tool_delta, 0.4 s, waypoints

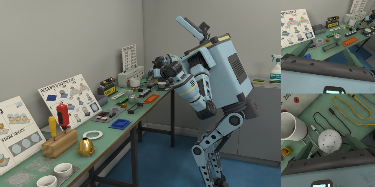R 85 570 2336, -33 84 44, 80 0 60, 110. L 55 366 1531, -57 38 73, 82 20 54, 110. Base. Camera 647, -1 29 96, 100 3 0

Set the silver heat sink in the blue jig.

R479500539500500500500 L500500500
